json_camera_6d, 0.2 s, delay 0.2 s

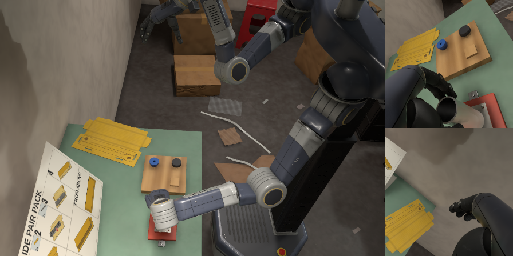R -98 -286 1120, -7 66 75, -100 0 -9, 96, tips 15 -12 123, 21 106 124, 4 106 125, -13 107 122, -28 104 102. L -98 281 1153, -7 66 75, 21 74 -63, 35, tips 15 -21 125, 24 -71 126, 6 -71 125, -10 -42 56, -22 -42 51. Base. Camera 1173, 7 -66 -75
{"right": {"position": [-0.098, -0.286, 1.120], "rotation": [0.059, 0.752, -0.657, -0.996, 0.001, -0.089], "gripper": 0.096, "thumb": [0.015, -0.012, 0.123], "index": [0.021, 0.106, 0.124], "middle": [0.004, 0.106, 0.125], "ring": [-0.013, 0.107, 0.122], "little": [-0.028, 0.104, 0.102]}, "left": {"position": [-0.098, 0.281, 1.153], "rotation": [0.975, -0.114, 0.190, 0.210, 0.745, -0.633], "gripper": 0.035, "thumb": [0.015, -0.021, 0.125], "index": [0.024, -0.071, 0.126], "middle": [0.006, -0.071, 0.125], "ring": [-0.010, -0.042, 0.056], "little": [-0.022, -0.042, 0.051]}, "base": [0.000, 0.000, 0.000]}

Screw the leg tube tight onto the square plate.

{"right": {"position": [-0.097, -0.286, 1.120], "rotation": [0.059, 0.752, -0.657, -0.996, 0.001, -0.089], "gripper": 0.096, "thumb": [0.015, -0.012, 0.123], "index": [0.021, 0.106, 0.124], "middle": [0.004, 0.106, 0.125], "ring": [-0.013, 0.107, 0.122], "little": [-0.028, 0.104, 0.102]}, "left": {"position": [-0.097, 0.281, 1.153], "rotation": [0.566, -0.594, 0.571, 0.821, 0.464, -0.332], "gripper": 0.043, "thumb": [0.015, -0.018, 0.125], "index": [0.024, -0.076, 0.126], "middle": [0.006, -0.076, 0.125], "ring": [-0.010, -0.040, 0.062], "little": [-0.021, -0.039, 0.056]}, "base": [0.000, 0.000, 0.000]}
